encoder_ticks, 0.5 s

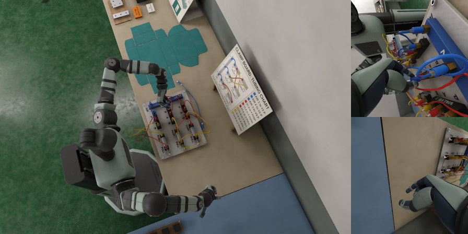R joints 156 16 -18 115 -13 -19 -141, 497 -343 940, 63 -38 -67, -18 78 -60, 13, tips 13 22 105, 13 58 106, 5 36 62, -8 34 56. L joints 122 67 49 100 48 -61 156, 420 244 900, 38 -59 -71, 84 54 0, 3, tips 12 -28 105, 14 -49 106, 6 -38 53, -9 -37 47. Torso joints 657. Base. Camera 316 -376 2408, 8 33 -94, 94 -33 -4
3824,2231,1838,3354,1902,1833,442,13,13,22,105,13,58,106,5,36,62,-8,34,56,3434,2808,2602,3188,2598,1355,3819,3,12,-28,105,14,-49,106,6,-38,53,-9,-37,47,657,0,0,2048

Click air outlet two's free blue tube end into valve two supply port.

3824,2231,1838,3354,1902,1833,442,13,13,22,104,12,58,106,5,36,62,-8,34,56,3434,2807,2601,3185,2598,1353,3818,1,13,-35,103,14,-41,104,6,-38,54,-9,-36,48,657,0,0,2048
